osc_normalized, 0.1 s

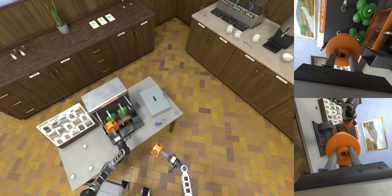R 477 -203 299, 36 93 0, 0 0 100, 37. L 539 227 369, 66 74 -10, -6 -8 -99, 37. Base. Camera 276 -204 1574, 46 17 -87, 25 -97 -6

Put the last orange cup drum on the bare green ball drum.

[0.000, 0.000, 0.000, 0.000, 0.000, 0.000, 1.00, 0.060, -0.023, 0.028, 0.026, -0.027, -0.004, 0.51, 0.000, 0.000, 0.000]
